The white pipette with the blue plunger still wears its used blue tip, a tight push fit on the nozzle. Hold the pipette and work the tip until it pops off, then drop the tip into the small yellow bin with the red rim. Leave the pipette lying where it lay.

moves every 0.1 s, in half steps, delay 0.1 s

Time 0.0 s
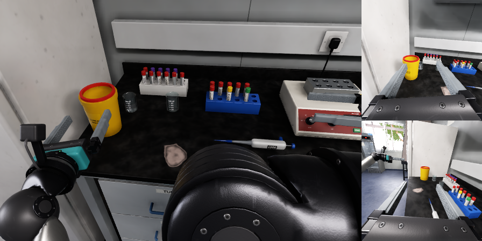C539 R579578358405508529529502596080e626612286 L452576350500506600599485501080e487607244

hold
R499504502499500497500 L504502502499502502500
R500510504499500493497 L510504507497506501500
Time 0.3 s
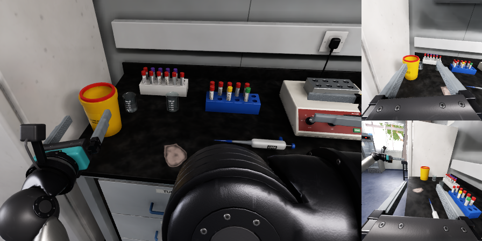C539 R579578358405508529529502596080e626612286 L452576350500506600599485501080e487607244

R502518512499498487500 L525508513496510505500
R501530518498498480500 L541512522492516508495
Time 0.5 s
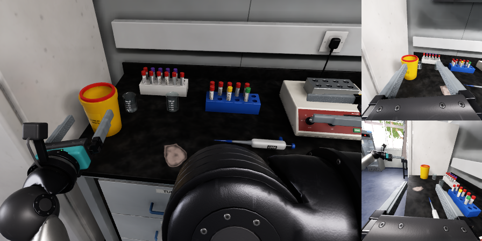C539 R579579359405511529529501596077e627612286 L454576351503508600599486499080e486607244

R499538522497498472500 L555516528492524509500
R500540524498498471495 L564518532490530513497
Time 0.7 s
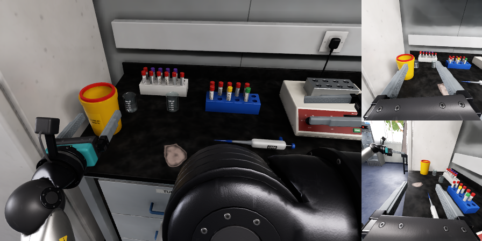C539 R579583361406520528529500596077e629610288 L459578354509511599599489492075e485607245

R502540525498498471500 L570520535487532514500
R503542523497496468500 L572522536489532515500
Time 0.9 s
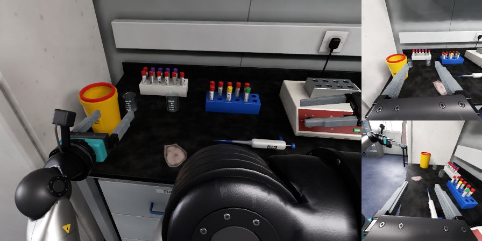C539 R580587364409531527527497596072e631608291 L466580358520516597598494481072e481606247

R503542523497498468500 L570522535491532516500
R503540523496498470495 L571520533490532518495
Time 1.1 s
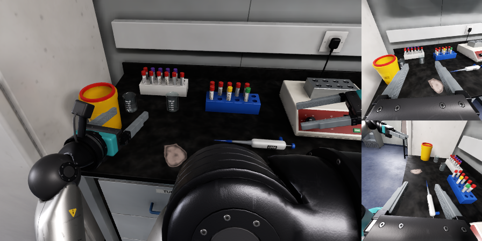C539 R580592366413542525525495597072e633606294 L474582362531521593595498469072e476604250

R506540522496498470500 L572520531490532518500
R506540522498498469500 L570520530492532518497
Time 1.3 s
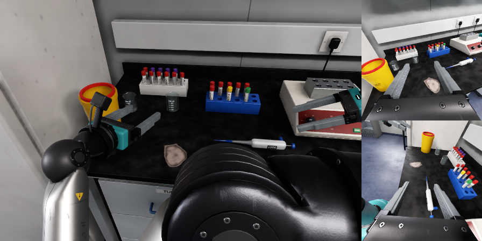C539 R580596369418552524524494597067e634603297 L482585365540527588590504457067e471603254

R504540521498498469500 L566520529492532518500
R503540523498500469496 L566520529492532518497
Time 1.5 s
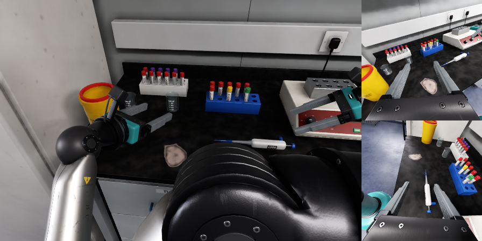C539 R581601371425562523522492597067e635601300 L490587369549532581584508446064e466601259

R502538520498500471500 L567520527494530519500
R503538519498498471497 L568518525495530522497
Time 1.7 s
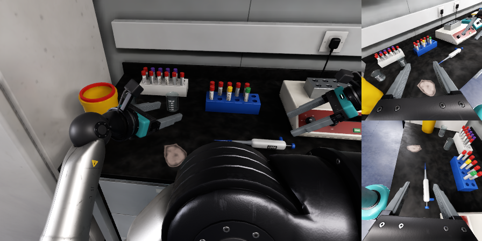C539 R581605374433570522522490597063e635599303 L497589372555538574576512436061e462598266

R503538519498498469500 L563520525494530524500
R503538519498500469500 L561520525494528524497
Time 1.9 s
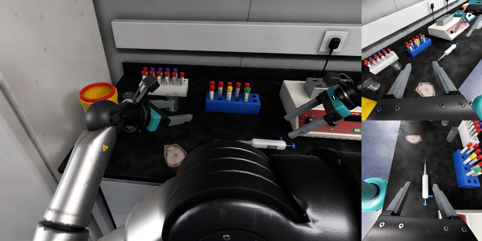C539 R582610376441578521519489597060e634597306 L505591375560545566567517428058e457594273

R504536515498500471500 L560520522495528522500
R503534514498498471496 L561522520495528522497
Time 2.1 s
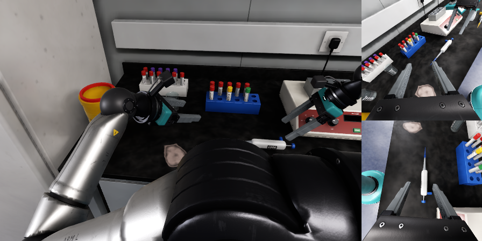C539 R582614378451585520518488598060e633595309 L512594378562552559557521421055e454590281

R501532513497498472500 L557524520496526524500
R500526509497500477500 L555526519495526526500
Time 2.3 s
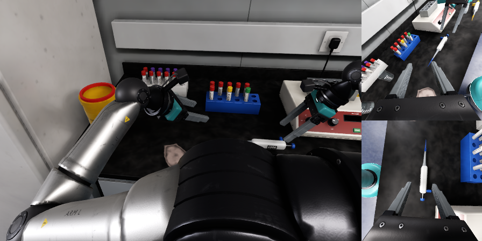C539 R582618379460590518516487598056e631594312 L518596380563559551546524415052e452585290

R502518505499500482500 L553528519495526526500
R500512504500500489500 L552530516495526526495
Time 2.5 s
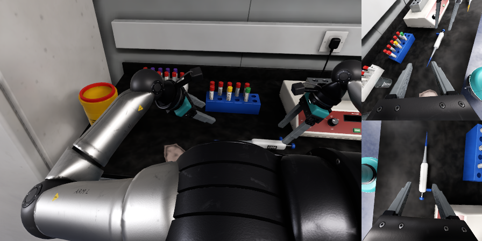C539 R583620380468593518515487598056e630592314 L524599382561566544535527410052e453583299

R499508502500500496500 L548534514494524528500
L545536513496524529497
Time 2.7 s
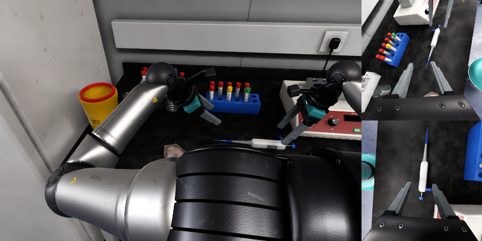C539 R583621381471594517514486598056e629592315 L529603384557573537523528407047e458583308

L539540510496522529500
L534544508494520530500
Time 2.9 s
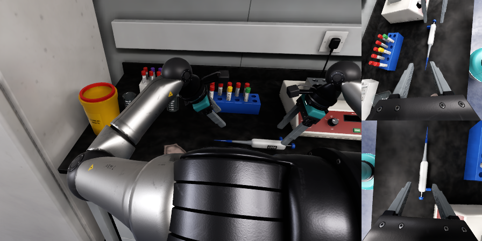C539 R583622381471594517514486598056e628592315 L534607385552580530512529405044e464584315

L528544506494520528500
L521542502496518524496
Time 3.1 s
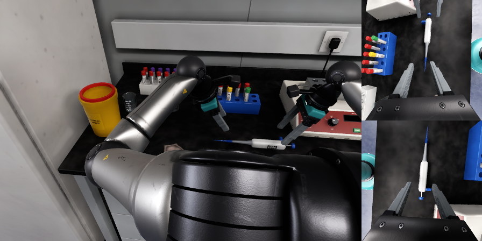C539 R583622381471594518514486598056e628592315 L538612386544586524501527404044e469584322

L512540498495514522500
L505534498496510518500
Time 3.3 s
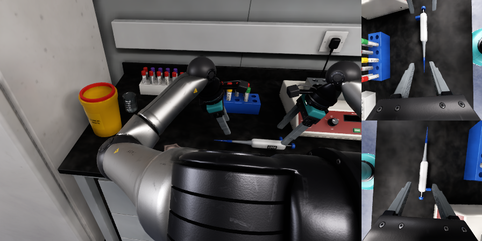C539 R583622381471594518514486598056e628592315 L540617386538590520492525403040e474584325

L503524499499506513500
L501514498499504508500
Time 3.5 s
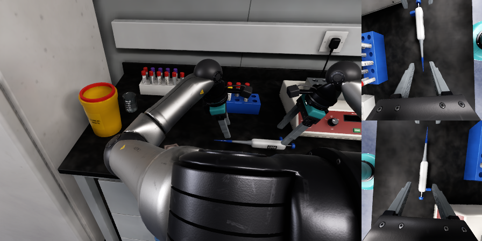C539 R583622381471594518514486598056e628592315 L540620386533593518488523403040e476584327

L501508498498502504500
hold
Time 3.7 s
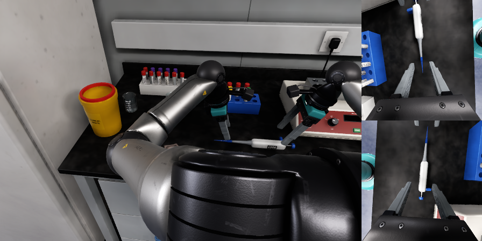C539 R583622381471594517514486598056e628592315 L540622386530594517486522403040e478584328

hold
R499502502501500498496 L502500501500500500496
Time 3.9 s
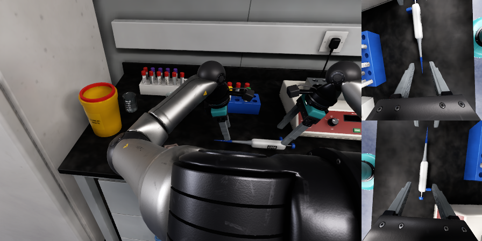C539 R583622381471594517514486598056e628592315 L540622386530594517486522403040e478584328

R495514507 L503510503
R491528511500500500494 L506522507500498500492
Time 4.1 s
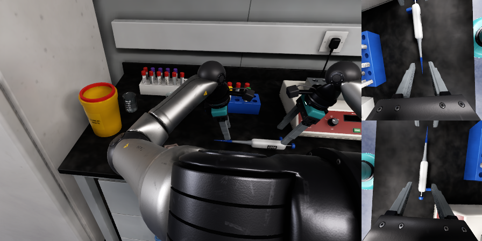C539 R582622381472594518514486598052e628592315 L540622386530594517486522403036e478584328

R486540511 L509532508
R484546511 L511536509500500500494
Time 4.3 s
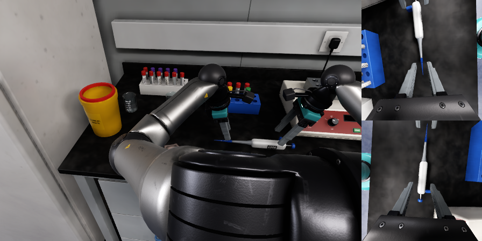C539 R581626382471594518514486598046e627593315 L541625387530594517487522403028e479585328

R488542508 L510536507500500500500
R491532507 L510534507
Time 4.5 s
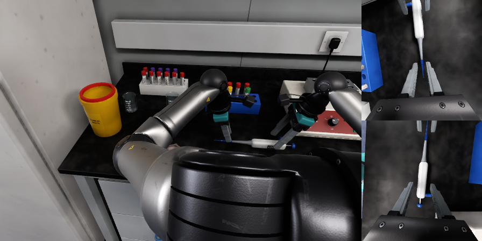C539 R580631383471594517514486598046e625594315 L542629388530594517486521403022e480586328

R493522506 L509528504e515516496
R495514502500500500460 L507520503
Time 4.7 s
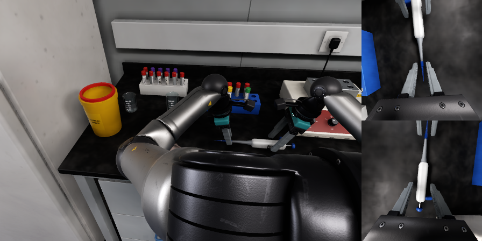C539 R579634384471594517514486598046e624595314 L544633389530594517487521403022e482588328

R497506501500500500460 L505514504
R500502500500500500460 L503508503
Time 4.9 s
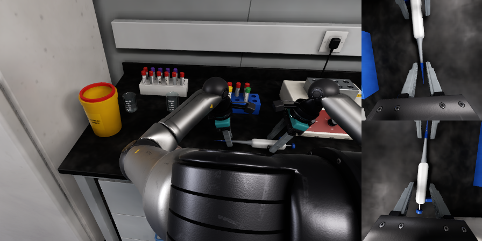C539 R578635384471594517514486598038e623595314 L544635389530594517487522403022e483589328

R500500500500500500466 L500504500
hold
